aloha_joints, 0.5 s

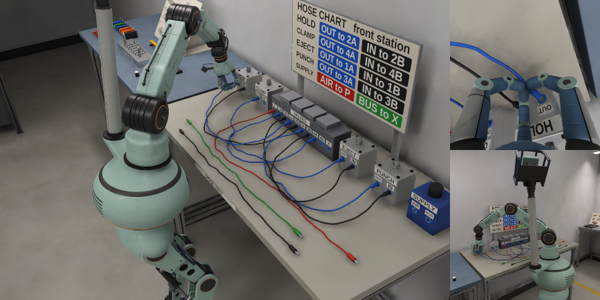R joints -40 45 78 -17 47 28, 494 378 42, 18 -3 -98, 91 38 15, 2, tips 0 -9 132, 12 5 133, -5 1 133. Torso joints 291. Base. Camera -400 -1325 1004, 37 74 -56, 87 -48 -7
[-0.695, 0.779, 1.358, -0.295, 0.812, 0.492, 0.01, 0.000, -0.009, 0.132, 0.012, 0.005, 0.133, -0.005, 0.001, 0.133, 0.291, 0.000, 0.000, 0.000]

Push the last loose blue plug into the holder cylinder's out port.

[-0.681, 0.803, 1.316, -0.282, 0.826, 0.462, 0.00, 0.000, -0.004, 0.129, 0.001, 0.001, 0.127, 0.005, -0.002, 0.126, 0.291, 0.000, 0.000, 0.000]
